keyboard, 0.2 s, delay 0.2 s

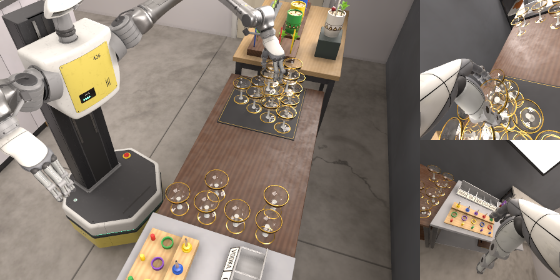R -387 641 490, 0 100 0, 82 0 -57, 104, tips 9 -10 133, 25 112 135, 7 113 135, -11 113 131. L 258 819 1195, 0 100 0, -52 0 86, 79, tips 11 -3 134, 26 -97 136, 7 -99 135, -12 -47 60. Base. Camera 1043, 0 72 69, 100 0 0

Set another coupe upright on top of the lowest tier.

L> f7 w1 x15
